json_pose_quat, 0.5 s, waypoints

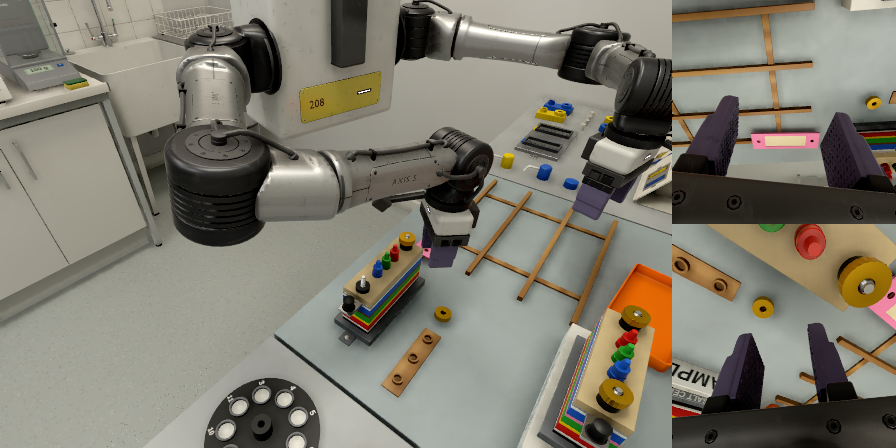R 441 -59 987, 1 0 -100, -84 54 -1, 38. L 570 153 1079, 0 0 -100, 0 -100 0, 68. Base. Camera 733 -476 1418, -64 46 -62, 58 81 0
{"right": {"position": [0.441, -0.059, 0.987], "rotation": [0.002, -0.482, 0.876, -0.003], "gripper": 0.038}, "left": {"position": [0.570, 0.153, 1.079], "rotation": [0.001, -1.000, 0.001, 0.001], "gripper": 0.068}, "base": [0.000, 0.000, 0.000]}

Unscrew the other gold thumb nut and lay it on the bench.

{"right": {"position": [0.380, -0.058, 1.026], "rotation": [0.001, -0.038, 0.999, -0.002]}, "left": {"position": [0.569, 0.153, 1.079], "rotation": [0.001, -1.000, 0.000, 0.002]}}
